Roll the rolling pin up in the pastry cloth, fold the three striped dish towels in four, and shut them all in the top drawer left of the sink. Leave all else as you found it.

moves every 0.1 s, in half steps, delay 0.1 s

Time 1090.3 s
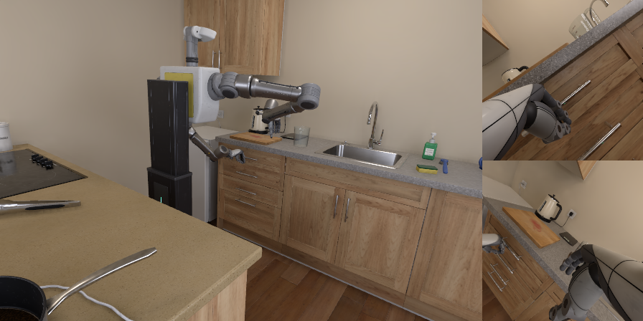C517 R556585705506598516536482592072t511507634i525594636m507595635r489595631e582518596 L512657779542583537438556446000t517456634i525445635m506447634r489445631e402582748

L503498505
hold
hold
hold
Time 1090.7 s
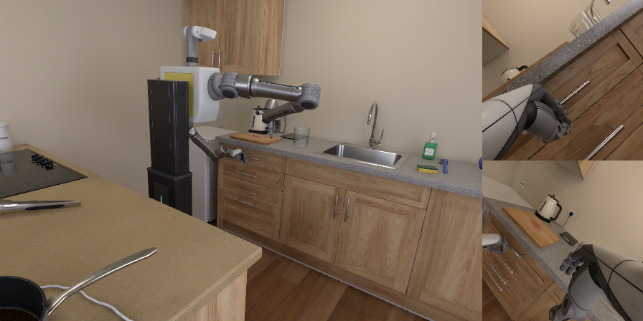C517 R556585705506598516536482592072t511507634i525594636m507595635r489595631e582518596 L513657780542583538438556445000t517456634i525445635m506446635r489445631e404582747

hold
hold
hold
L496498499
hold
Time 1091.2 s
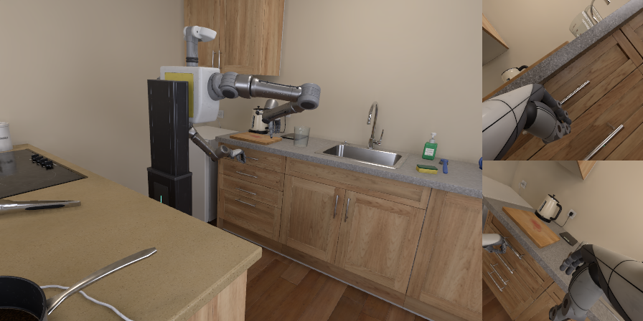C517 R556585705506598516536482592072t511507634i525594636m507595635r489595631e582518596 L513657780542583538438556445000t517456634i525445635m506446635r489445631e404582747

hold
L498498499
L497498497t500497499i500502499r500499500
L489498488t498507501i501492501m500490502r500489502
L478496476500502500500t496525502i501473503m500476503r500475502
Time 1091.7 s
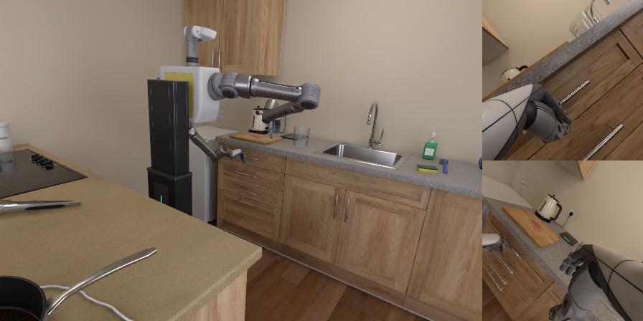C517 R556585705506598516536482592072t511507634i525594636m507595635r489595631e582518596 L513657780542583538438556445000t517456634i525445635m506446635r489444631e403582747

L474496469t494536500i503462500m500466501r500465500e478498504
L474496469500504500500t495530499i499474499m500469499r500475499
L475494471i498484497m500481498
L472494468i498493499r500492499
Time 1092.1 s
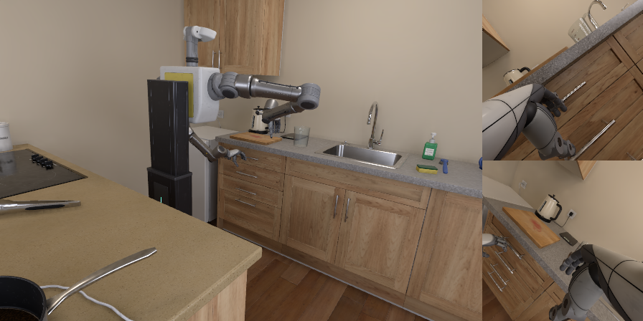C517 R556585705506598516536482592072t511507634i525594636m507595635r489595631e582518596 L508656773542583537437556446066t512491635i526409636m506408636r489409632e398582748

L471492470500504500500
L472490468499506502500
L471484467499506502500
L468480464496506502500e465490510
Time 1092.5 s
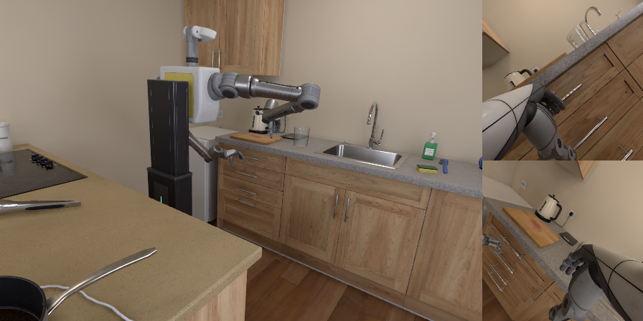C517 R556585705506598516536482592072t511507634i525594636m507595635r489595631e582518596 L502654767543583535435555448075t511495634i525404635m506404635r489403631e391582748

L466474466497506503500e464484514
L465470464497506503500e463482513
L466466466497506503500e464482511
L465464467497506503500e464480511
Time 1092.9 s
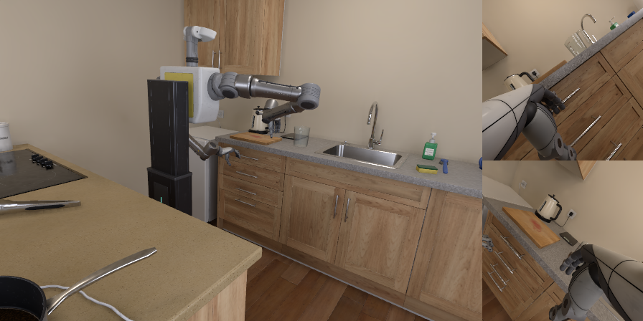C517 R556585705506598516536482592072t511507634i525594636m507595635r489595631e582518596 L495649759542585532432553450075t511495634i525404635m506404635r489403631e383579750

L466462468497506503500e465480512
L468462473497506503500e468478512
L473462476497506503500e473478513
L474464478497506503500e475478513
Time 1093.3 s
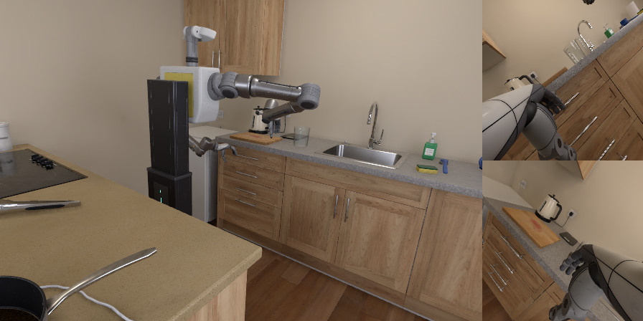C517 R556585705506598516536482592072t511507634i525594636m507595635r489595631e582518596 L488641753541587528428550452075t511495634i525404635m506404635r489403631e375575753

L476464479497504503500e477476514
L476462482497504503500
L476460482497506503500
L476460482497506503500
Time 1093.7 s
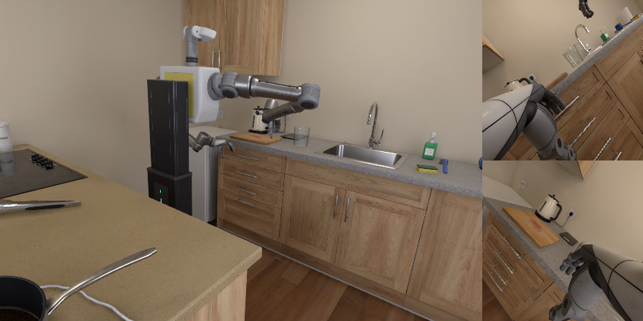C517 R556585705506598516536482592072t511507634i525594636m507595635r489595631e582518596 L483633748540588525425547453075t511495634i525404635m506404635r489403631e369570756

L478458483499504504500
L478458486498504506500e486468519
L478458489496506505500e487464521
L481456489497506503500e486464519
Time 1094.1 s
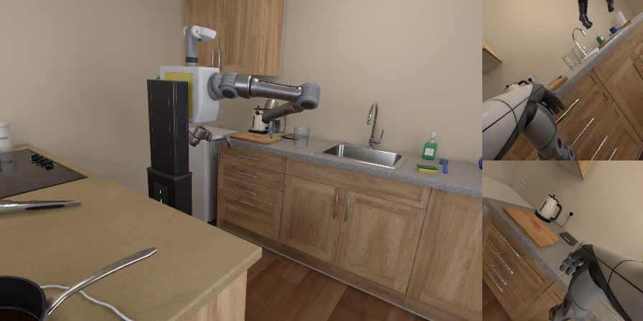C517 R556585705506598516536482592072t511507634i525594636m507595635r489595631e582518596 L478624745538590522422544455075t511495634i525404635m506404635r489403631e364564759

L482454490497504503500
L484456494497504503500
L490472496
L494490498
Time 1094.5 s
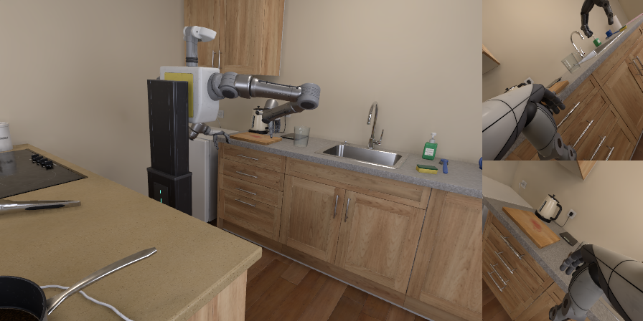C517 R556585705506598516536482592072t511507634i525594636m507595635r489595631e582518596 L474615744536591519419541457075t511495634i525404635m506404635r489403631e361556762

hold
hold
hold
hold
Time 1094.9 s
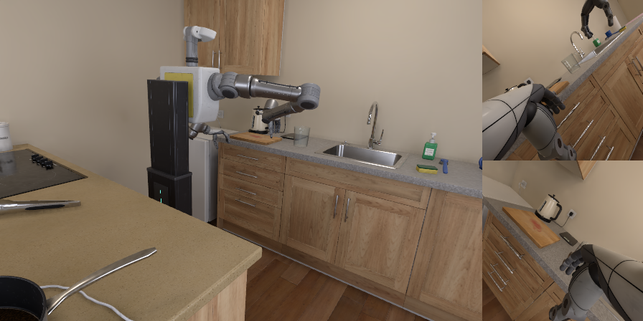C517 R556585705506598516536482592072t511507634i525594636m507595635r489595631e582518596 L474615743536591519419541457075t511495634i525404635m506404635r489403631e360555762

hold
hold
hold
hold
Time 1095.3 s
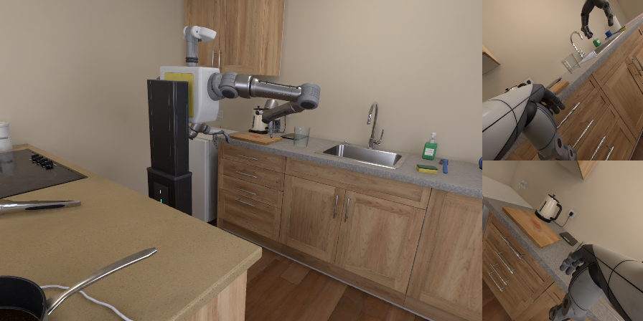C517 R556585705506598516536482592072t511507634i525594636m507595635r489595631e582518596 L474615743536591519419541457075t511495634i525404635m506404635r489403631e360555762

done
